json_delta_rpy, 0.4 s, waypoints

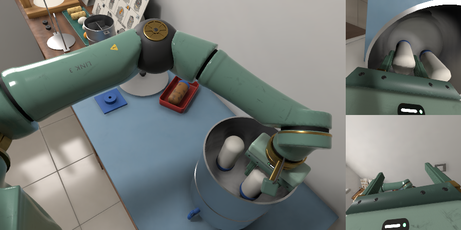R 464 -92 676, 73 68 -7, 66 -73 -19, 110. L 565 105 218, 0 0 -100, -41 91 0, 48. Base. Camera 269 -25 737, 24 56 -79, 95 -32 6

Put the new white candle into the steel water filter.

{"right": {"position": {"x": 0.6, "y": -0.7, "z": -0.3}}, "left": {"position": {"x": 0.2, "y": -1.4, "z": -1.5}, "rotation": {"roll": 0.3, "pitch": 0.7, "yaw": 0.0}, "grip": 0.54}, "base": {"forward": 0.0, "left": -0.1, "turn_left": 0.0}}
